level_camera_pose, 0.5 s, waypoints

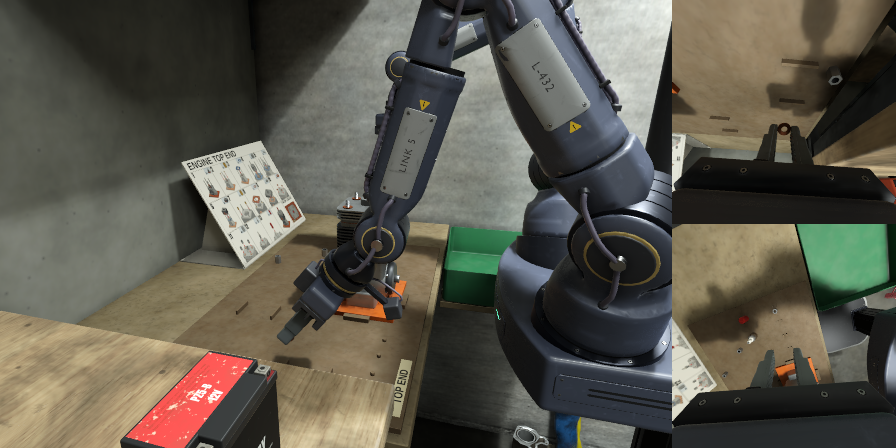R 151 191 1036, 0 100 0, 85 0 -52, 26. L -75 361 579, -60 78 18, -29 0 -96, 18. Base. Camera 1242, 0 31 95, 100 1 0
R538548509500600500585500448026 L481590395440578518471500404018 B500500500

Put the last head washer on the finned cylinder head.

L500556422467594510471500404016
